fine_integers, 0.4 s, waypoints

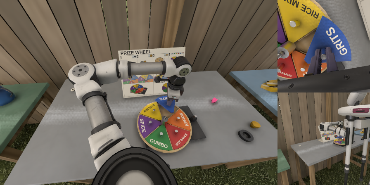R 586 -203 93, 0 0 -100, 96 -27 0, 12. Base. Camera 249 -7 548, 68 -6 -73, -9 -100 0
58611,-20278,9332,-24989,-19004,36,1236,0,0,0

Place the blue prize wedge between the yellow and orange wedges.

56908,-19670,8657,-28974,-12161,6,0,-7,-20,-1
